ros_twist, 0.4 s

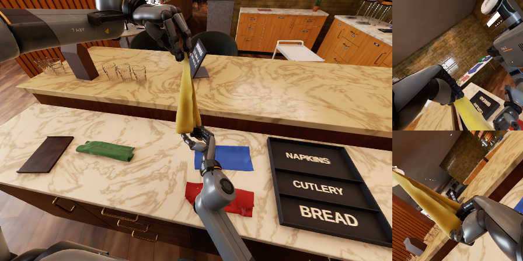R 492 116 246, 45 89 1, 89 -45 0, 22, tips 17 27 123, 25 66 124, 6 66 124, -14 66 121. L 514 136 497, -15 -54 -83, 23 80 -56, 0, tips 12 -48 122, 23 -45 123, 6 -57 127, -12 -44 119. Base. Head 12 46. Camera 129 16 644, 68 14 -72, 20 -98 0

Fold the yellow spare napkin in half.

right_twist: {linear: {x: 0.000, y: 0.000, z: 0.000}, angular: {x: 0.00, y: 0.00, z: 0.00}}
right_gripper: {position: 0.013}
right_thumb: {thumb_x: 0.001, thumb_y: 0.012, thumb_z: 0.001}
right_index: {index_x: 0.001, index_y: -0.012, index_z: 0.000}
right_middle: {middle_x: 0.000, middle_y: -0.013, middle_z: 0.000}
right_ring: {ring_x: 0.000, ring_y: -0.010, ring_z: 0.000}
left_twist: {linear: {x: 0.000, y: 0.000, z: 0.000}, angular: {x: 0.00, y: 0.00, z: 0.00}}
left_gripper: {position: 0.000}
left_thumb: {thumb_x: 0.000, thumb_y: 0.000, thumb_z: 0.000}
left_index: {index_x: 0.000, index_y: 0.000, index_z: 0.000}
left_middle: {middle_x: 0.000, middle_y: 0.000, middle_z: 0.000}
left_ring: {ring_x: 0.000, ring_y: 0.000, ring_z: 0.000}
cmd_vel: {linear: {x: 0.000, y: 0.000}, angular: {z: 0.000}}
head: {pan: 0.00, tilt: 0.00}
